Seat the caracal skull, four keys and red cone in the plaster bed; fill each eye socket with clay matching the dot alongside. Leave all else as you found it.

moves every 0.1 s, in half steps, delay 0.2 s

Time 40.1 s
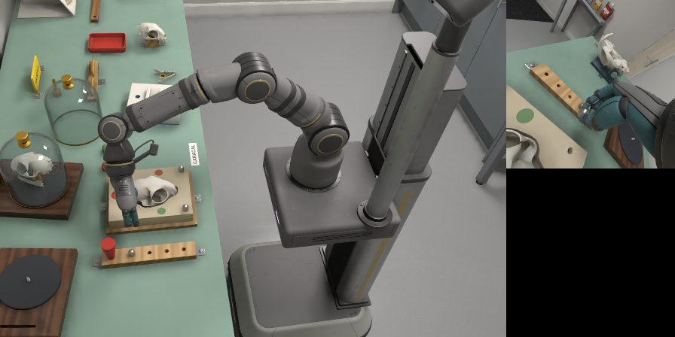C548 R451747423500600500517500401005t513531604i520552606m505545604e516675466

R478514526
hold
hold
R500498502
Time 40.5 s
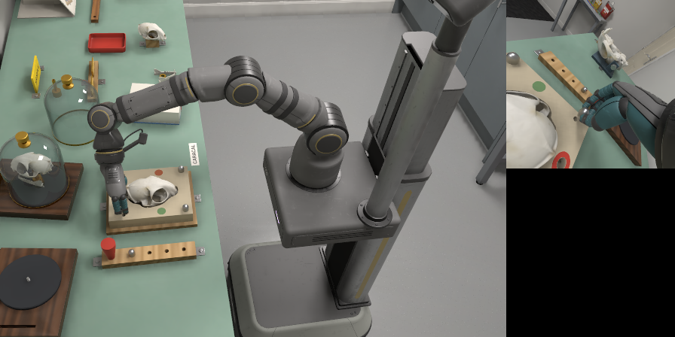C548 R445749431500600500517500402005t513531604i520553606m505545604e511680469

hold
hold
Rt500514495i498487495m500497499
hold
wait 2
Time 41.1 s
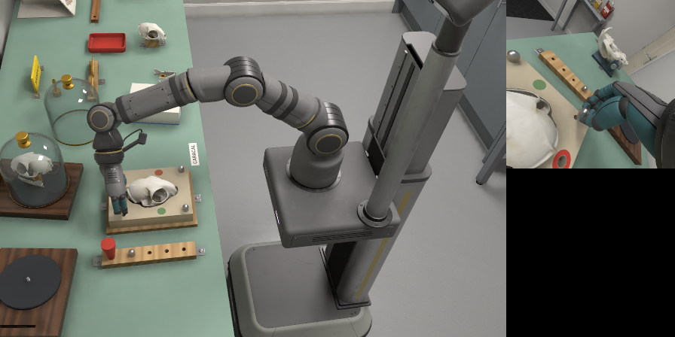C548 R445749432500600500517500401005t513531604i520553606m505545604e511681469

R498508500
R496518499
R496522501
R498522502
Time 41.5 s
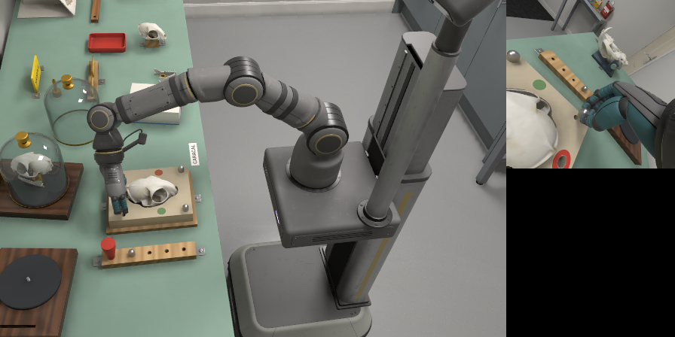C548 R445750432500600500517500401005t511531604i521552605m505545604e511681469

R500518502t503515495
R500516500
R500510500
hold
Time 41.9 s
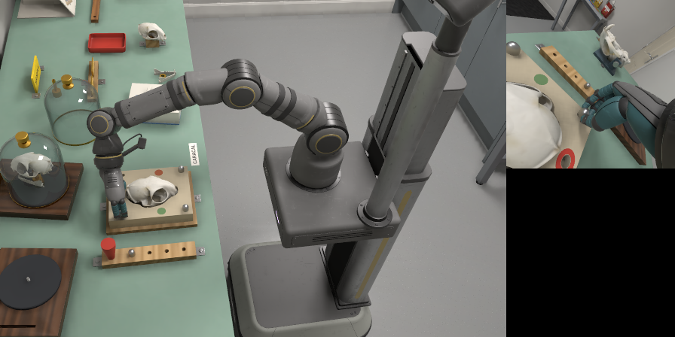C548 R444753432500600500517500401005t511531604i521552605m505545604e510683469

hold
Rt502512496i498491497m500498499
Rt501504499i499497499m500499500
Rt500499500i500501500m500501500
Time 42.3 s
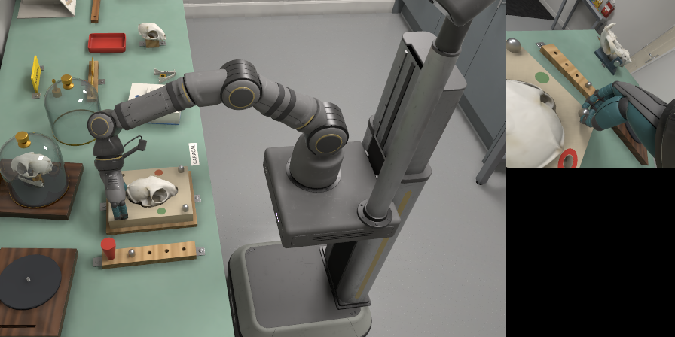C548 R444755432500600500517500401005t511531604i521552605m505545604e510683469

Rt500499500i500501500m500502500
Rt500499500i500502500m500503500
Rt500498500i500502500m500503500
Rt500494500i500506500m500508501
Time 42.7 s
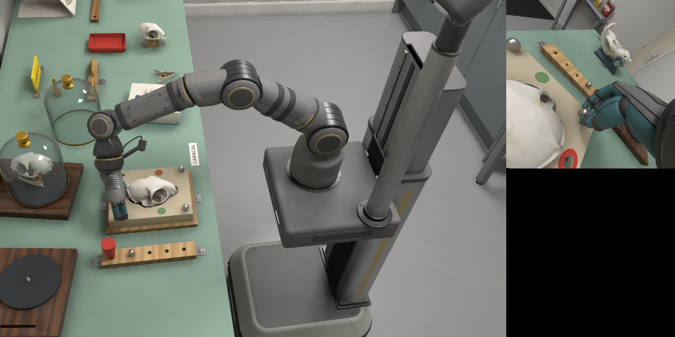C548 R444755432500600500517500401008t511529605i521553605m505546604e510683469

Rt501491500i500506500m500510501
R500500502t502490499i499504500
Rt502492499i499500500
Rt501498500
